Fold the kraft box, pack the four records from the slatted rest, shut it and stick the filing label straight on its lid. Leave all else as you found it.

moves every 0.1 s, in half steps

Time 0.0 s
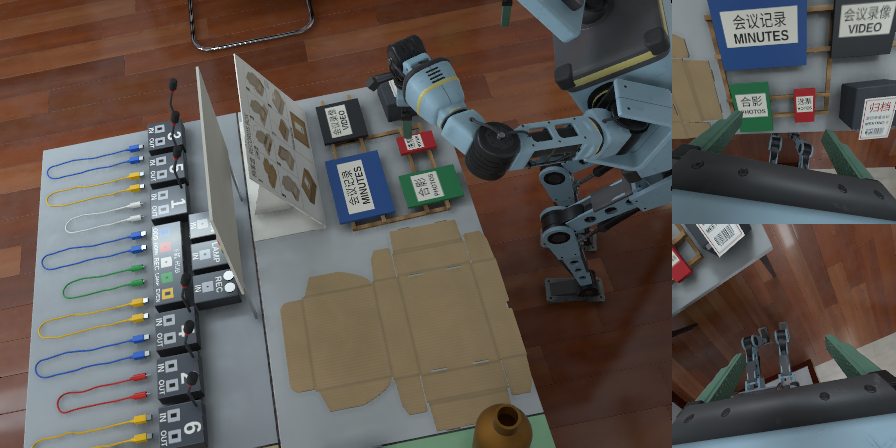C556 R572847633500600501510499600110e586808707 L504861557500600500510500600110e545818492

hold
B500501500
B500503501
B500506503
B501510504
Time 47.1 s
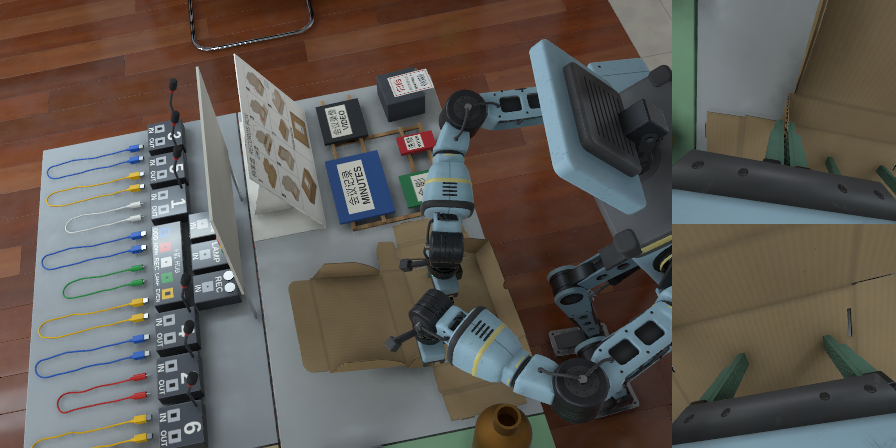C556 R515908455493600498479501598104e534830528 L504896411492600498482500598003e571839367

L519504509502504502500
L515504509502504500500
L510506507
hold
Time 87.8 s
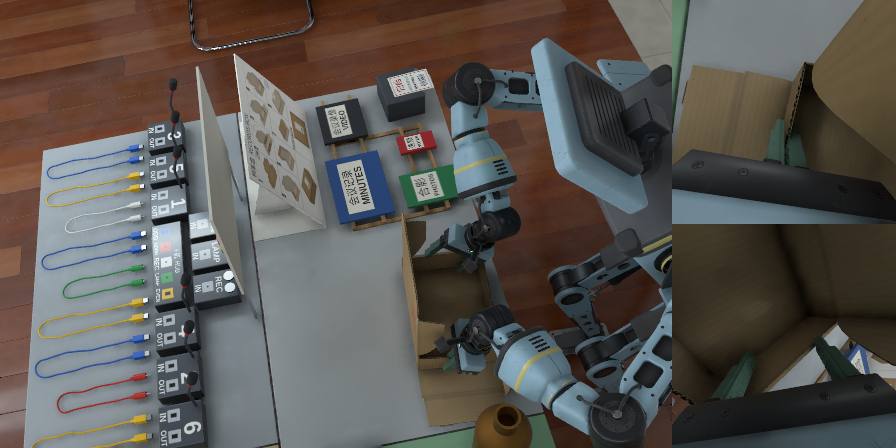C556 R519898473446584508417445513083e536814534 L516908410460591498495500600002e586844352

R506538506499504482500e496514506
hold
hold
R506532506
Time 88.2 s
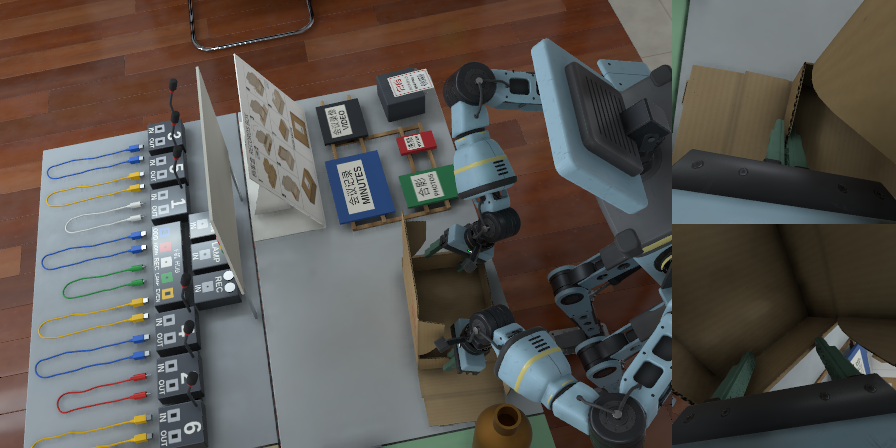C556 R520898473446584509417446513083e536813534 L516908410460591498495500600002e586844351

R506526506
R506520506
R506518506
R506518506
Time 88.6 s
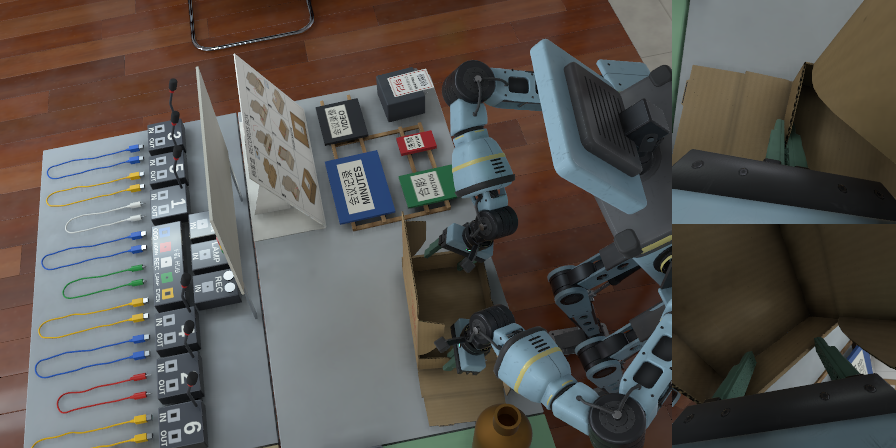C556 R520898473449586508415449513082e536813535 L516908410460591499495499600002e586844351

hold
hold
R506512504
R506506504
R504502502
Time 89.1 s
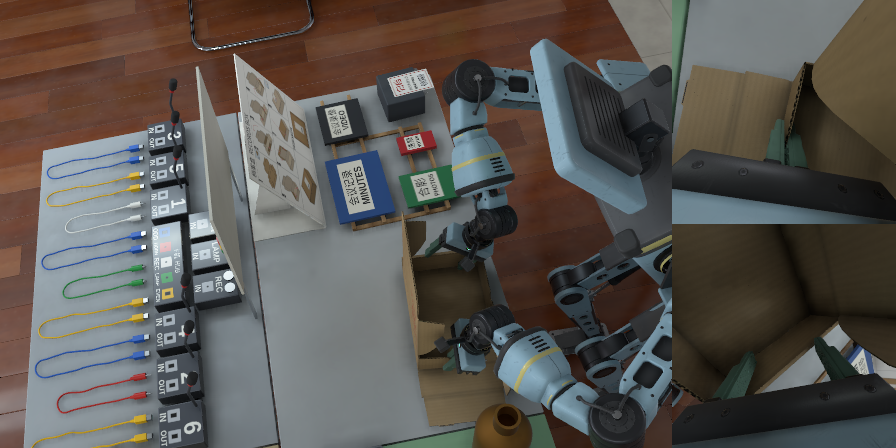C556 R520897474451587509414450513081e537813536 L516908410460591498495500600002e586844351

R502500500
R498500498498502498500
R498500498
hold
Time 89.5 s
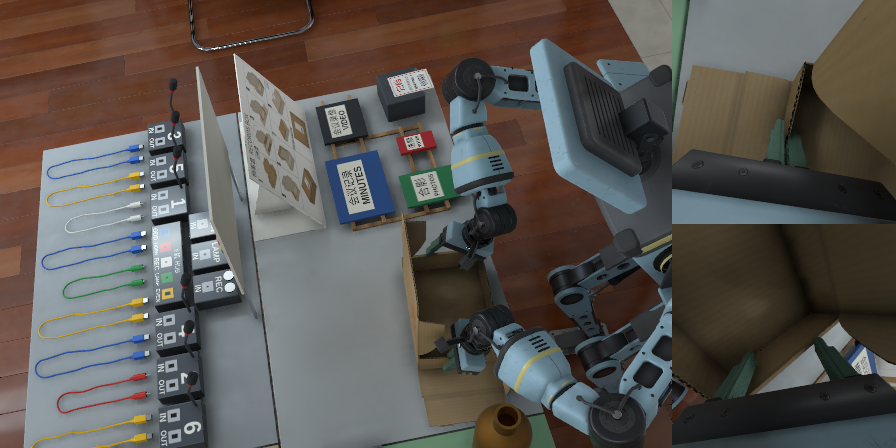C556 R521897474452587509414451514080e537813536 L516908410460591499495499600002e586844351

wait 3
R496504498
hold
hold
R498504498
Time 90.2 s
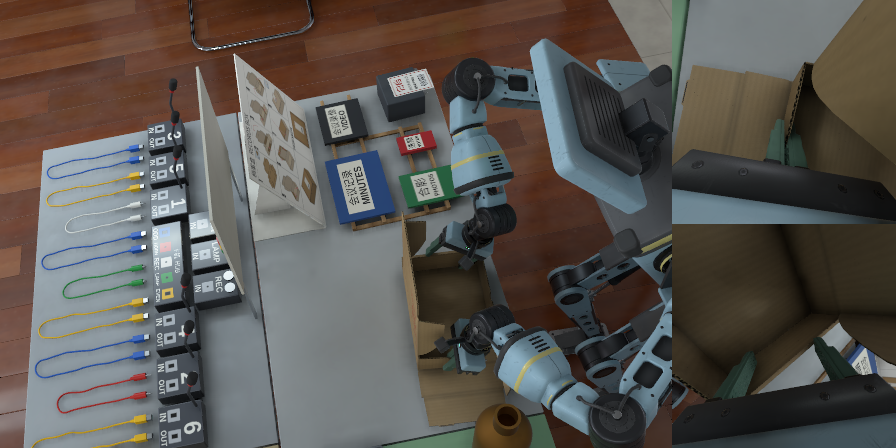C556 R520897474452588509414452515080e536813536 L516908410460591499495499600002e586844351

hold
hold
R498492504504530508500
R499480512507564518500e510488436
R503482516509588517500e508502428
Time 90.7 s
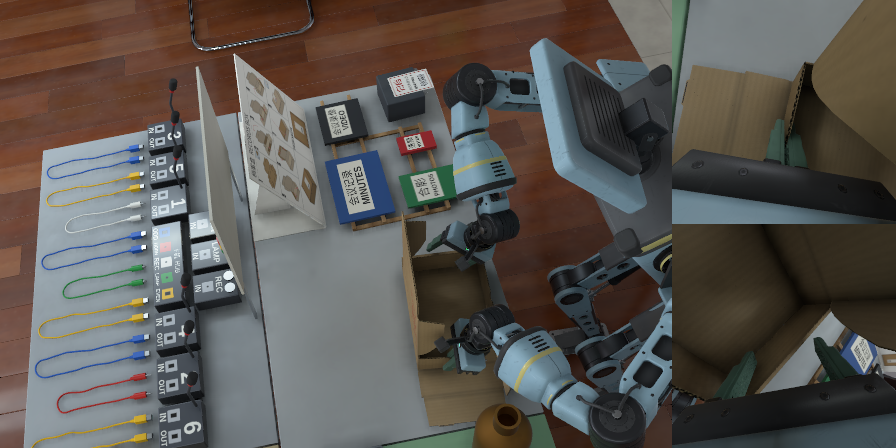C556 R521895475450584522423446533080e537812530 L516908410460591498495499600002e586844351

R507494520505600510478e504520442
R513508517496604498500e496534470
R515516509485596491500e490536495
R510512503488562493500e494520506
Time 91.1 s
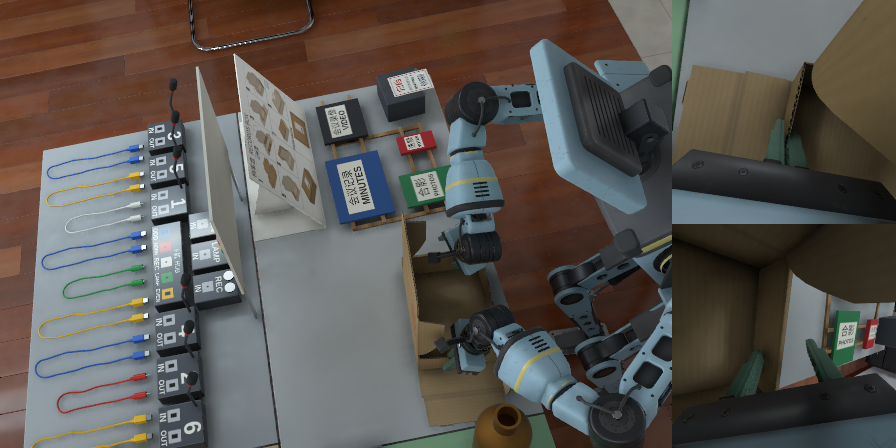C556 R524895479479585548466447578058e537818523 L516908410460591499495499600002e586844351

R500506500
hold
hold
hold
